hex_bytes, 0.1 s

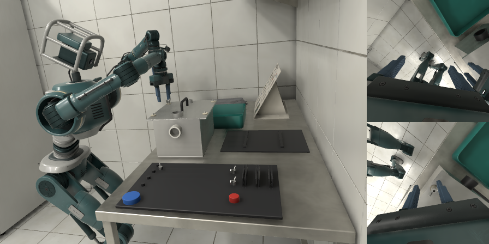R -125 262 1384, 0 100 0, 84 0 54, 44. L -162 162 1578, 0 100 0, 37 0 -93, 110. Base. Camera 464, -3 27 96, 99 10 0

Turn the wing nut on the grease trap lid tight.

7877E88007FA7F979F999800800800800800800000800800800
